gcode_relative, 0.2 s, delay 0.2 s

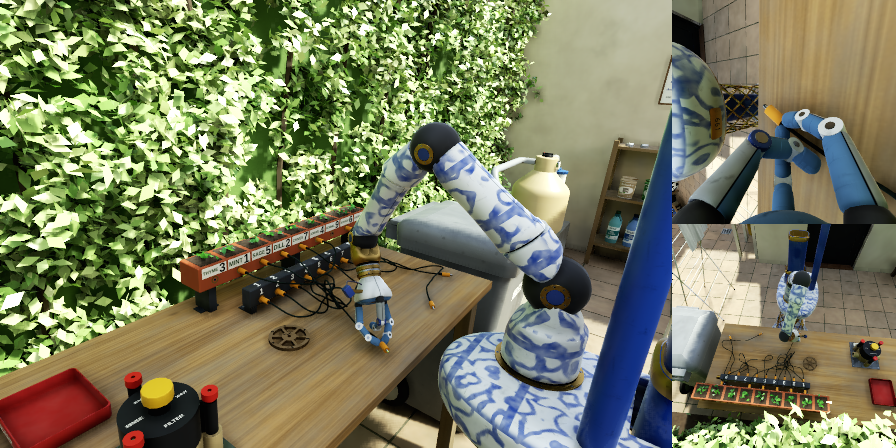R 379 65 34, -50 35 -79, 67 -42 -61, 15, tips 0 29 102, 7 2 143, -10 3 143. Base. Camera -41 803 602, 58 -75 -32, -78 -62 4

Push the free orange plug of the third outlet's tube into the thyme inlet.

G91 G1 X27.2 Y12.6 Z25.7 A2.9 B-2.8 C-16.0 S13.2
